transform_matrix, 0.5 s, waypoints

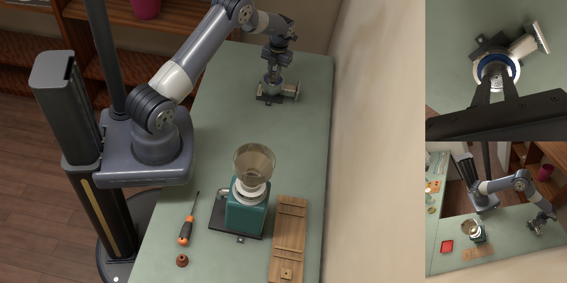R 504 397 105, 0 0 -100, 81 -58 0, 23. Base. Camera 179 -751 1164, 5 61 -79, 100 -6 1
matrix: 0.581 0.814 -0.001 0.504 0.814 -0.581 -0.004 0.397 -0.004 0.002 -1.000 0.105; gripper: 0.023
base: 0.000 0.000 0.000

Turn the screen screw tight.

matrix: 0.466 0.880 0.093 0.496 0.861 -0.475 0.179 0.381 0.202 -0.004 -0.979 0.152; gripper: 0.085
